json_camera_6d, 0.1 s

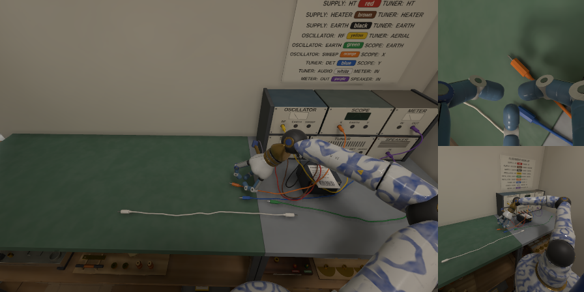R 86 129 739, -54 56 62, 81 56 20, 19, tips 0 -17 133, 15 8 132, -15 9 132. Base. Head 1 39. Camera 620, 0 -78 -63
{"arm": {"position": [0.086, 0.129, 0.739], "rotation": [0.233, -0.609, 0.758, 0.806, 0.557, 0.199], "gripper": 0.019, "thumb": [0.000, -0.017, 0.133], "index": [0.015, 0.008, 0.132], "middle": [-0.015, 0.009, 0.132]}, "base": [0.000, 0.000, 0.000], "head": [0.020, 0.680]}

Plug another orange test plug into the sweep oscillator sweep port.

{"arm": {"position": [0.087, 0.149, 0.756], "rotation": [0.176, -0.617, 0.767, 0.816, 0.527, 0.237], "gripper": 0.019, "thumb": [0.000, -0.017, 0.133], "index": [0.015, 0.008, 0.132], "middle": [-0.015, 0.009, 0.133]}, "base": [0.000, 0.000, 0.000], "head": [0.020, 0.682]}
